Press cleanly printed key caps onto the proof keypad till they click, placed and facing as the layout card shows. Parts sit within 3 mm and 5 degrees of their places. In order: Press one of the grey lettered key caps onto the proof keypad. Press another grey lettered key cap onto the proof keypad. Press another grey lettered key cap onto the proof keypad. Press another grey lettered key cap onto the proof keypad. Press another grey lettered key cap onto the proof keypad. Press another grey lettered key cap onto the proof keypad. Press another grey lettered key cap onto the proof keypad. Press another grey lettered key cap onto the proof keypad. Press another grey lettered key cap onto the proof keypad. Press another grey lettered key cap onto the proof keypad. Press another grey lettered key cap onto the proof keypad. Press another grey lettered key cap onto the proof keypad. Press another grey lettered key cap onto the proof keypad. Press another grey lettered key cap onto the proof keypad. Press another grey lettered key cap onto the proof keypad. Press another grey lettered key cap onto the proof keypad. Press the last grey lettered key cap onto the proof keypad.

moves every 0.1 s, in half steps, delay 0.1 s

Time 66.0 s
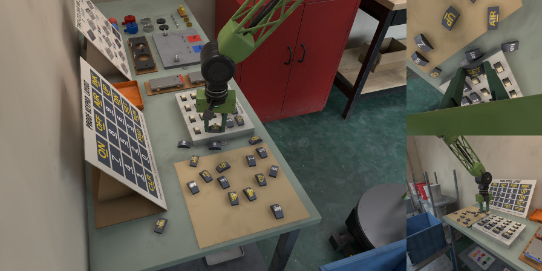C545 R512677431500600499401500510040e592530431

R498500624502574500500
R498500622500574500500
R498502624500574500500
R498506622502572500500
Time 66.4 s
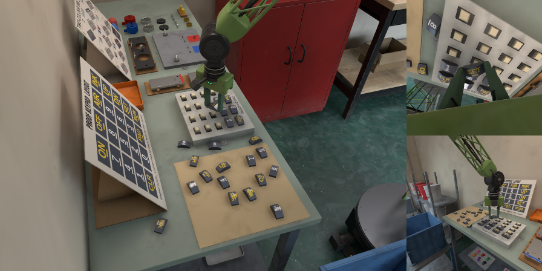C545 R511677458500600499422501562040e592531448

R499510618502570500500
R500512610500566500500
R498512584500550500500
R499508552502530500500
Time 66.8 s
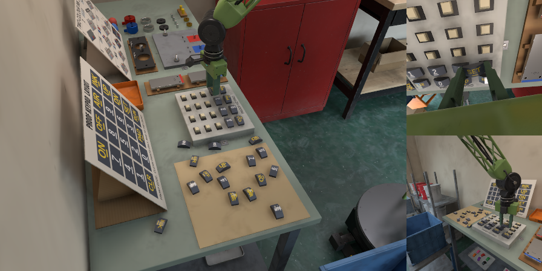C545 R511679483500600499462501593040e592534465

R500504522502514500500
hold
hold
hold
